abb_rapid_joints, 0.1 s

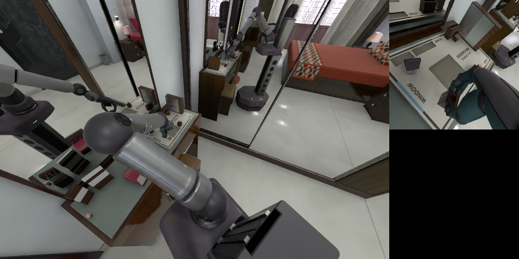R joints -33 48 -51 106 56 20 -1, 571 -80 107, 0 15 -99, 70 -71 -11, 23, tips 15 28 124, 24 66 125, 7 66 125, -10 43 56, -22 42 51. Torso joints 669. Base. Head -38 48. Camera 5 106 775, 53 -41 -75, -61 -79 0
MoveAbsJ [-32.9,47.5,-51.5,105.8,56.0,20.4,-1.0], vmax, fine, tool0;
g_MoveTo 23.2;
Set_thumb [15.1,27.9,124.4];
Set_index [23.5,66.2,125.1];
Set_middle [6.6,66.0,125.2];
Set_ring [-9.8,42.7,55.9];
Set_little [-22.0,41.5,50.7];
Set_torso [669.2];
Set_base [0.0,0.0,0.0];
Set_head [-37.6,48.3];

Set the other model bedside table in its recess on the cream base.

MoveAbsJ [-35.0,54.4,-56.1,104.2,56.2,23.2,11.8], vmax, fine, tool0;
g_MoveTo 8.7;
Set_thumb [16.1,42.1,120.9];
Set_index [22.6,59.3,123.5];
Set_middle [6.2,58.3,122.3];
Set_ring [-9.9,42.1,56.2];
Set_little [-21.5,41.1,51.0];
Set_base [-0.2,-0.2,0.0];
Set_head [-37.5,48.3];
